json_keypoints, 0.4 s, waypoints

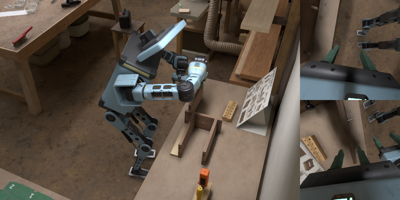R 453 41 975, 0 0 -100, -96 29 0, 41. L 308 110 858, -8 -36 -93, -97 24 -1, 66. Base. Camera 499 -1557 2312, -18 71 -68, 98 19 -5
{"right": {"points": [452.8, 41.2, 1094.9, 482.2, 32.7, 975.0, 423.9, 50.3, 974.9]}, "left": {"points": [317.5, 153.4, 969.4, 265.8, 120.6, 857.6, 349.3, 99.9, 858.2]}, "base": [0.0, 0.0, 0.000]}

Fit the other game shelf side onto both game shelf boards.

{"right": {"points": [452.3, 44.2, 1094.9, 486.9, 34.2, 974.9, 418.3, 54.7, 974.8]}, "left": {"points": [317.7, 153.7, 969.5, 266.0, 120.9, 857.7, 349.5, 100.2, 858.2]}, "base": [0.1, 0.1, 0.000]}
